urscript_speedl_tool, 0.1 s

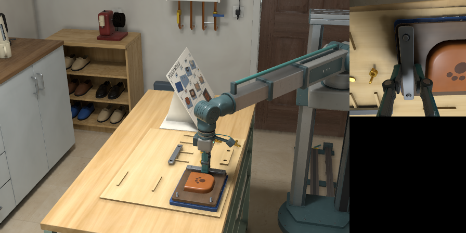R 99 940 1511, 0 100 0, -28 0 -96, 21. Base. Camera 996, -1 43 90, 100 2 0

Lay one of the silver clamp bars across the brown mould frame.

speedl(in_tool([0.000, 0.000, 0.005, 0.00, 0.00, 0.00]), a=5)
rq_move(255)
set_base([0.000, 0.000, 0.00])
